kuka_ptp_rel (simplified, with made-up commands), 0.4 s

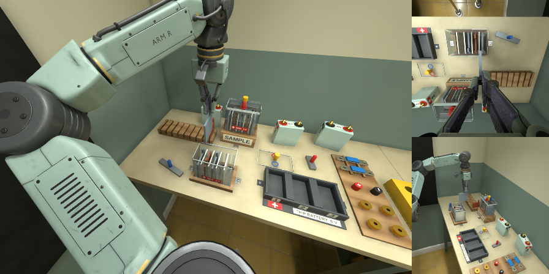R joints -55 118 63 99 -120 -105 -36, 657 -31 250, 8 -2 -100, 34 94 1, 6. Torso joints 611. Base. Head -2 42. Camera 240 -3 497, 74 -3 -67, -3 -100 0

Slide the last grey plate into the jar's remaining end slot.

PTP_REL {A1 1.85, A2 -0.21, A3 -6.58, A4 10.70, A5 -3.56, A6 1.18, A7 -14.32}
GRIP(0.0)
